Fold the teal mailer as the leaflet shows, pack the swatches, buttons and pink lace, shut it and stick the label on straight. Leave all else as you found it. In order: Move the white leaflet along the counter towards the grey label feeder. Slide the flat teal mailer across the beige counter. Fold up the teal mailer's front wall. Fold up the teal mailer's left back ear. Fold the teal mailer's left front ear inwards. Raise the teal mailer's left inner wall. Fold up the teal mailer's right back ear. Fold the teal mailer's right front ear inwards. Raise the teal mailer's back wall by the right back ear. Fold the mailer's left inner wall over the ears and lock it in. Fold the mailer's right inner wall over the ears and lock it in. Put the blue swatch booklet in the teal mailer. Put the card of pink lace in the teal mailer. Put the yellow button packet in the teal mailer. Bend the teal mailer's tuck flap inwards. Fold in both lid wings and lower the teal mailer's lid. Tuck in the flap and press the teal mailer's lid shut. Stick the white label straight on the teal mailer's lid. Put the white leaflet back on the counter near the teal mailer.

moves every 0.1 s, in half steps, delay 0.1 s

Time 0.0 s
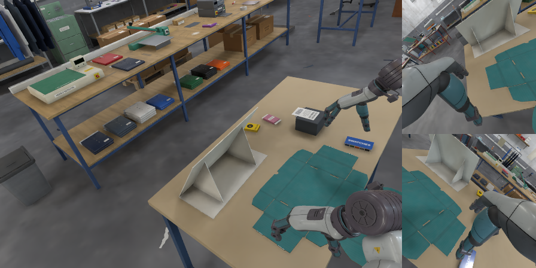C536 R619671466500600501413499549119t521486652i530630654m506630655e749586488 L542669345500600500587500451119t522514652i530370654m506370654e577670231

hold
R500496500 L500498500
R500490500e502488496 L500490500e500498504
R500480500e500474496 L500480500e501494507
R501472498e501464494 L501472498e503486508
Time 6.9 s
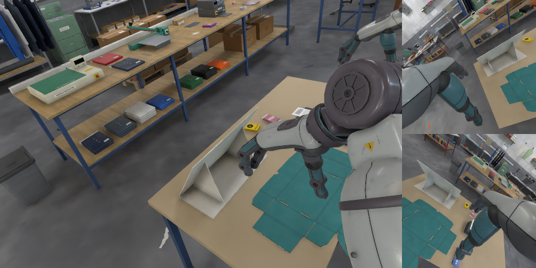C536 R617601450500600501421499561119t521486652i530630654m506630655e745502436 L523599341500600500579500439119t522514652i530370654m506370654e554607229

B502526486
B502527486
B503528485
B503529484
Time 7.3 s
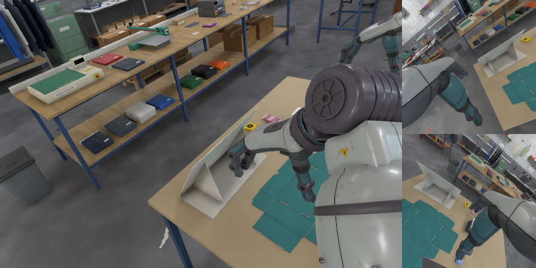C536 R616601445500600501424499564119t521486652i530630654m506630655e743502425 L517599340499600500576500435119t522514652i530370654m506370654e543607227

B502529484
B502530484
B503531483
B503531483
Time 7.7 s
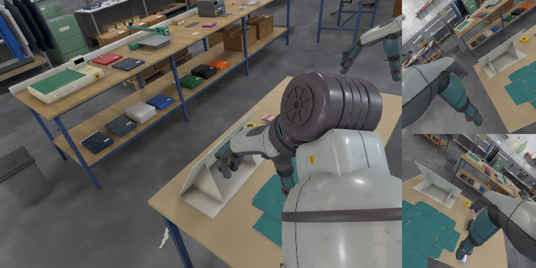C536 R615601440500600501426499568119t521486652i530630654m506630655e741502417 L511599339500600500573500432119t522514652i530370654m506370654e534607226

B503532483
B503533482
B503533481
B503534482
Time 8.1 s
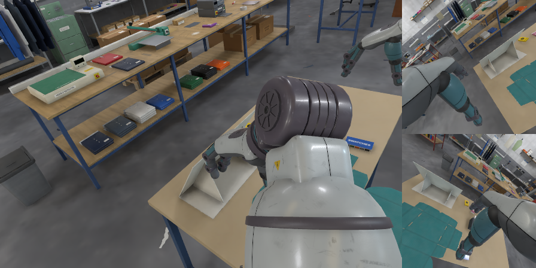C536 R612601434500600501430499572119t521486652i530630654m506630655e738502404 L504599339500600500570500428119t522514652i530370654m506370654e520607224

B503535482
B503535481
B503535480
B503536480
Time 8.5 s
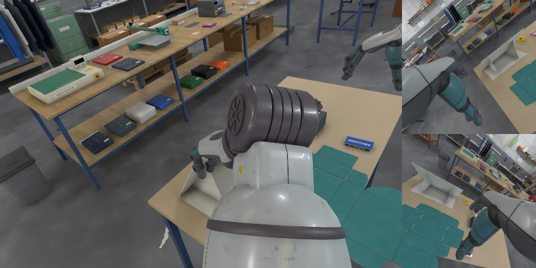C536 R610601428500600501435499576119t521486652i530630654m506630655e733502391 L496599339500600500565500424119t522514652i530370654m506370654e506607224

B503537480
B503537480
B504537480
B504538480
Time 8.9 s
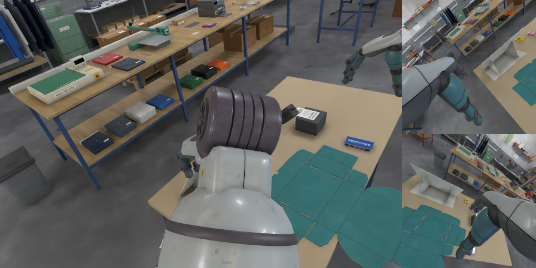C536 R607601422500600501439499579119t521486652i530630654m506630655e728502377 L488599340500600500561500420119t522514652i530370654m506370654e491607224

B503538479
B503539479
B504539479
B504539478
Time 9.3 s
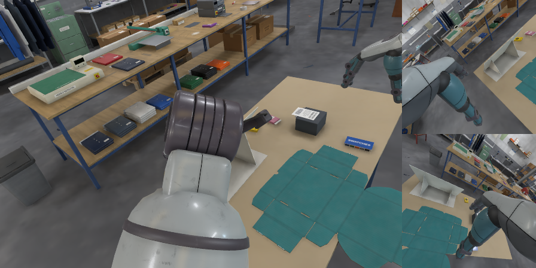C536 R603601415500600501444499583119t521486652i530630654m506630655e721502363 L479599342500600500555500417119t522514652i530370654m506370654e475607226

B504540478
B503540478
B503540478
B504540478
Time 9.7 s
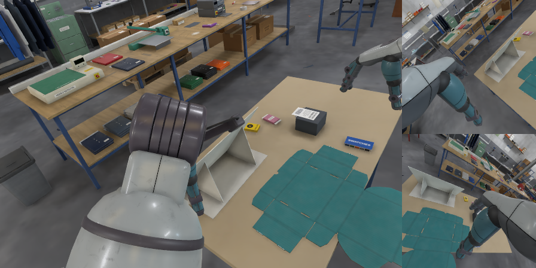C536 R599601409500600501450499587119t521486652i530630654m506630655e713502349 L471599344500600500550500413119t522514652i530370654m506370654e458607228

B504541478
B504541478
B504541478
B504541478
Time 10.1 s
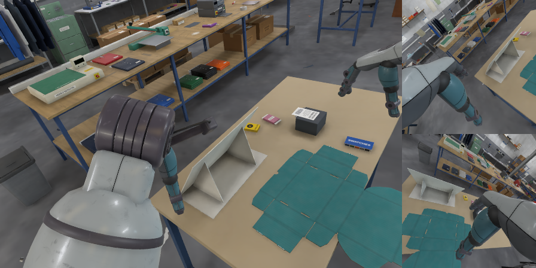C536 R595601403500600501456499590119t521486652i530630654m506630655e704502335 L462599346500600500544500410119t522514652i530370654m506370654e442607232

B504541478
B503541477
B503541477
B504541478
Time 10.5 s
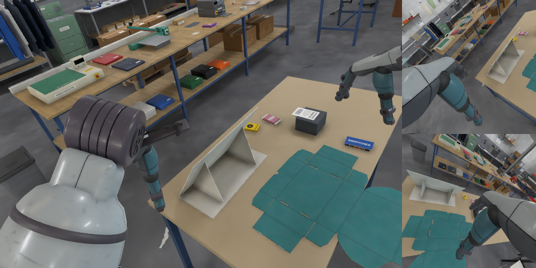C536 R590601397500600501463499593119t521486652i530630654m506630655e694502321 L453599350500600500537500407119t522514652i530370654m506370654e425607237

B504542478
B504542477
B504541477
B504541478
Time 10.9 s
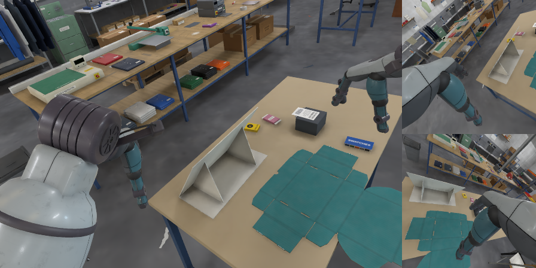C536 R584601391500600501469499595119t521486652i530630654m506630655e683502309 L444599353500600500531500405119t522514652i530370654m506370654e409607243

B504541478
B504541478
B503541478
B503540478
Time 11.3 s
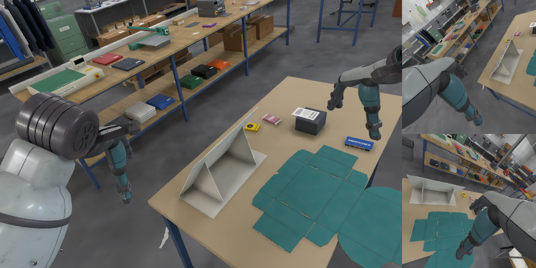C536 R577601385500600501476499597119t521486652i530630654m506630655e668502294 L435599358500600500523500403119t522514652i530370654m506370654e389607252

B504540478
B504540478
B504540478
B504540478
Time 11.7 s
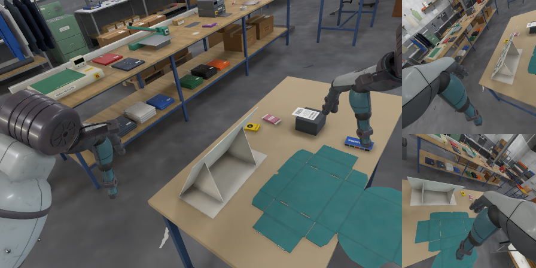C536 R572601381501600501482499598119t521486652i530630654m506630655e659502286 L429599363500600500518500402119t522514652i530370654m506370654e378607258

B503539479
B503539479
B503539479
B504538479
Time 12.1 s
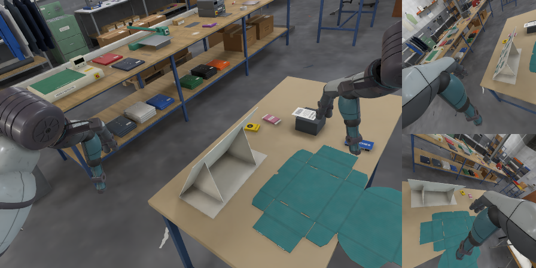C536 R565601377501600501489499599119t521486652i530630654m506630655e646502276 L421599368500600500511500401119t522514652i530370654m506370654e364607267

B504538479
B503537480
B503537480
B503536480
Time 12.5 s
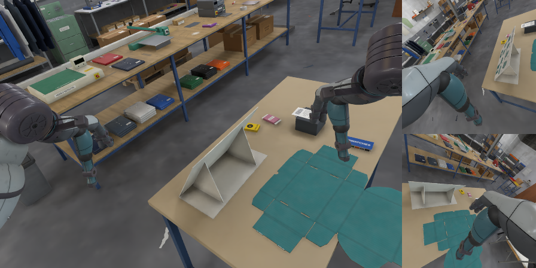C536 R558601373501600501496499600119t521486652i530630654m506630655e630502266 L414599374500600500504500400119t522514652i530370654m506370654e348607279

B503536480
B503536481
B503535481
B503534481
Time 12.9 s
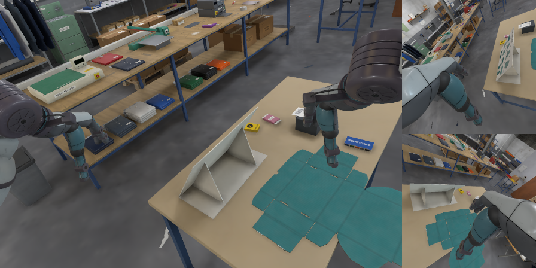C536 R553601370501600501501499600119t521486652i530630654m506630655e621502260 L409599379500600500499500400119t522514652i530370654m506370654e340607286

B503534482
B503533482
B503532482
B503532483
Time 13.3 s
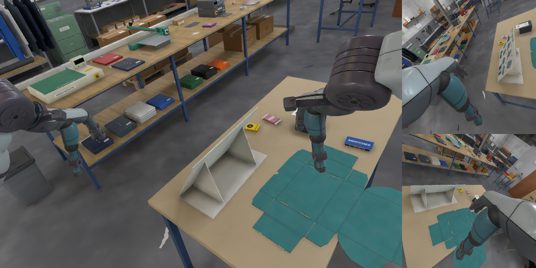C536 R546601367501600501507499600119t521486652i530630654m506630655e605502253 L403599385500600500492500400119t522514652i530370654m506370654e327607298

B503532483
B503531483
B503530484
B502529485
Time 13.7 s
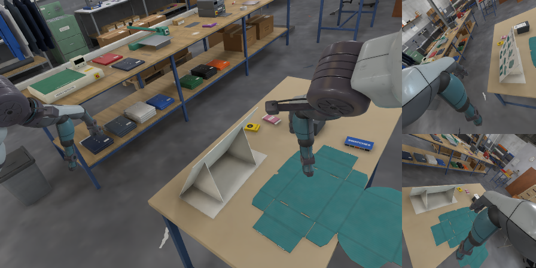C536 R541601366501600501512499599119t521486652i530630654m506630655e596502249 L399599390500600500488500401119t522514652i530370654m506370654e320607305

B502528485
B502527485
B503527485
B503526485
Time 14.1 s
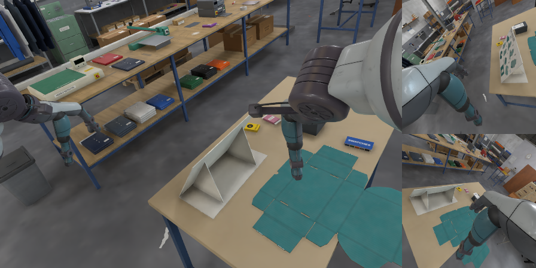C536 R536601364501600501517499599119t521486652i530630654m506630655e583502244 L395599395500600501483501401119t522514652i530370654m506370654e311607316

B502525486
B502524487
B502524487
B502523488
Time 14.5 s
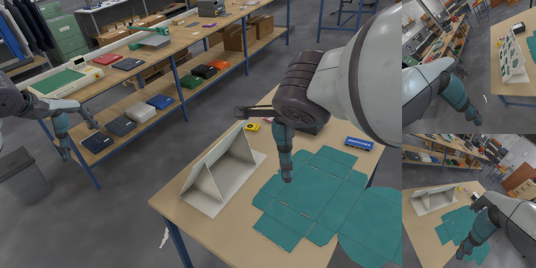C536 R532601363501600500521499598119t521486652i530630654m506630655e576502242 L392599400500600500479500402119t522514652i530370654m506370654e306607323

B501522488
B501521489
B502520489
B502519490
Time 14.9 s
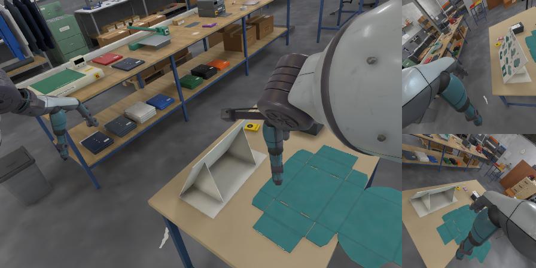C536 R527601362501600500524499597119t521486652i530630654m506630655e567502239 L389599404500600500476500403119t522514652i530370654m506370654e300607330

B502518490
B501517490
B501516491
B501516492
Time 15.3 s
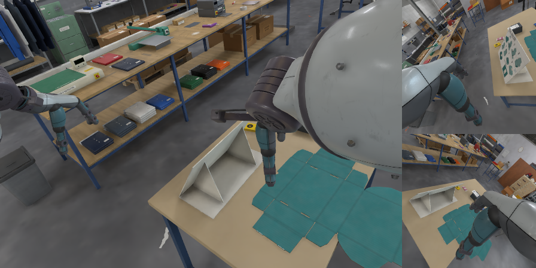C536 R524601361501600500527499596119t521486652i530630654m506630655e558502237 L387599408500600500472500404119t522514652i530370654m506370654e295607338

B501515492
B501513492
B501512493
B501512494
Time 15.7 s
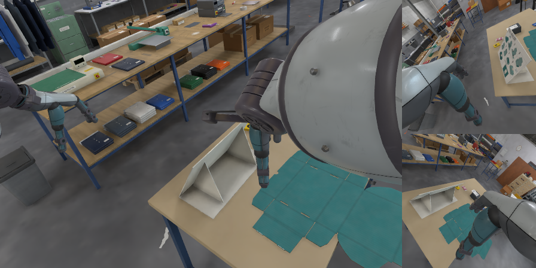C536 R521601361501600500529499596119t521486652i530630654m506630655e554502236 L386599410500600500470500404119t522514652i530370654m506370654e293607342

B501511495
B501509495
B501508495
B500508496
